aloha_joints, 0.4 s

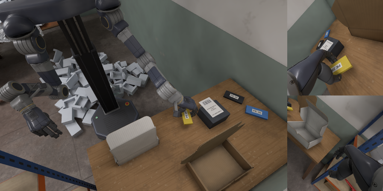R joints 24 17 2 121 32 -100 -23, 447 -255 1033, 15 13 -98, 95 24 18, 46, tips 15 16 124, 23 77 125, 6 78 125, -10 40 66, -21 39 59. L joints 23 50 -37 57 -8 -88 72, 628 359 920, 0 0 -100, -39 -92 0, 42, tips 15 -18 124, 23 -75 125, 6 -75 125, -10 -42 57, -22 -42 51. Torso joints 650. Base. Camera 913 18 1643, -57 22 -79, 45 89 -8
[0.399, 0.866, -0.639, 0.988, -0.145, -1.530, 1.262, 0.44, 0.015, -0.018, 0.124, 0.023, -0.075, 0.125, 0.006, -0.075, 0.125, -0.010, -0.042, 0.057, -0.022, -0.042, 0.051, 0.422, 0.303, 0.043, 2.111, 0.559, -1.741, -0.399, 0.48, 0.015, 0.016, 0.124, 0.023, 0.077, 0.125, 0.006, 0.078, 0.125, -0.010, 0.040, 0.066, -0.021, 0.039, 0.059, 0.650, 0.000, 0.000, 0.000]

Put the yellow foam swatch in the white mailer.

[0.514, 0.684, -0.757, 1.468, -0.085, -1.587, 0.954, 0.42, 0.015, -0.019, 0.124, 0.024, -0.075, 0.125, 0.006, -0.074, 0.125, -0.010, -0.041, 0.062, -0.021, -0.040, 0.056, 0.422, 0.300, 0.043, 2.109, 0.558, -1.738, -0.400, 0.48, 0.015, 0.016, 0.124, 0.023, 0.077, 0.125, 0.006, 0.078, 0.125, -0.010, 0.040, 0.065, -0.021, 0.039, 0.059, 0.651, 0.000, 0.000, 0.000]
